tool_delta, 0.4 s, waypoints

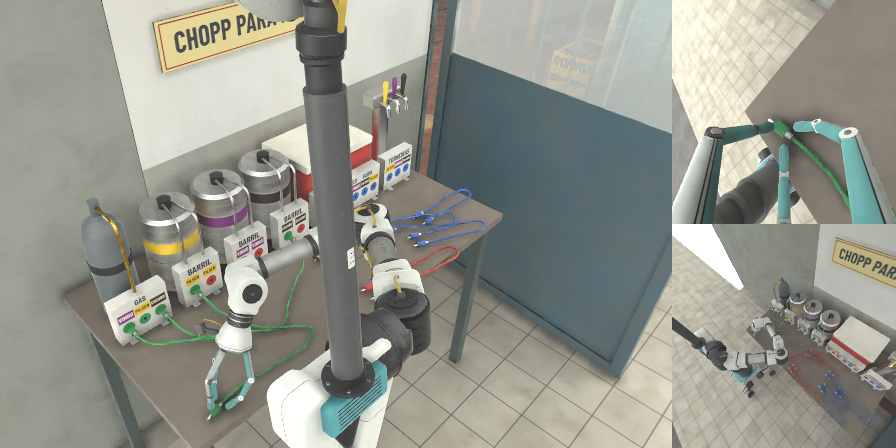R -272 1148 803, -26 86 -44, 44 52 74, 34, tips 0 -24 200, 20 12 199, -21 12 199. Base. Camera 1973, 0 61 79, 100 -1 0

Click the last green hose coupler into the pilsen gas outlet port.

R500506512500500500499t500501500i500500500m501500500 B500500500
